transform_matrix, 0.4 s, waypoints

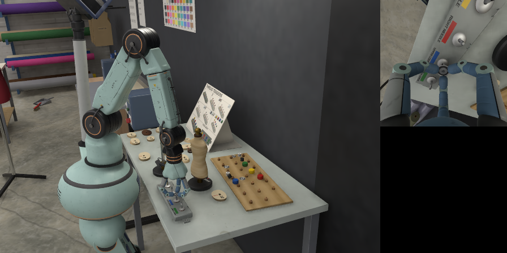R 213 -234 49, 0 0 -100, 100 -1 0, 19, tips 0 -19 132, 15 8 132, -15 8 132. Base. Camera -127 -1374 782, 32 88 -35, 93 -35 -5
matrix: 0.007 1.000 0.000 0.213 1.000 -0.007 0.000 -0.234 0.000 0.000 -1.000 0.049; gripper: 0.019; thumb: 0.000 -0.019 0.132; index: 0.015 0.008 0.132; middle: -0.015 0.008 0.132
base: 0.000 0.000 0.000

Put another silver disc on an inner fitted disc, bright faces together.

matrix: 0.007 1.000 0.000 0.213 1.000 -0.007 0.000 -0.234 0.000 0.000 -1.000 0.045; gripper: 0.005; thumb: 0.000 -0.015 0.130; index: 0.010 0.004 0.128; middle: -0.009 0.004 0.128
